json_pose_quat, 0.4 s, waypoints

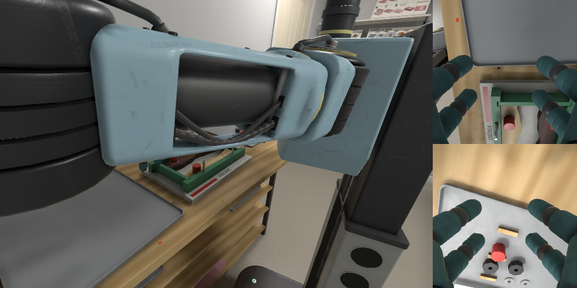R 375 -330 114, 0 1 -100, 100 5 0, 41, tips 19 -28 131, 19 29 131, -19 29 131, -19 -28 131. L 393 237 172, 0 0 -100, 98 -22 0, 56, tips 19 36 131, 19 -36 131, -19 -36 131, -19 36 131. Base. Camera 76 521 376, 38 -84 -39, -90 -43 4
{"right": {"position": [0.375, -0.330, 0.114], "rotation": [0.003, -0.688, -0.726, -0.004], "gripper": 0.041, "thumb": [0.019, -0.028, 0.131], "index": [0.019, 0.029, 0.131], "middle": [-0.019, 0.029, 0.131], "ring": [-0.019, -0.028, 0.131]}, "left": {"position": [0.393, 0.237, 0.172], "rotation": [0.000, -0.781, -0.625, 0.001], "gripper": 0.056, "thumb": [0.019, 0.036, 0.131], "index": [0.019, -0.036, 0.131], "middle": [-0.019, -0.036, 0.131], "ring": [-0.019, 0.036, 0.131]}, "base": [0.000, 0.000, 0.000]}

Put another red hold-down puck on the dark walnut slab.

{"right": {"position": [0.373, -0.433, 0.073], "rotation": [0.000, -0.796, -0.605, -0.001], "gripper": 0.040, "index": [0.019, 0.028, 0.131], "middle": [-0.019, 0.028, 0.131], "ring": [-0.019, -0.029, 0.131]}, "left": {"rotation": [0.001, -0.781, -0.624, 0.000], "index": [0.019, -0.037, 0.131]}}
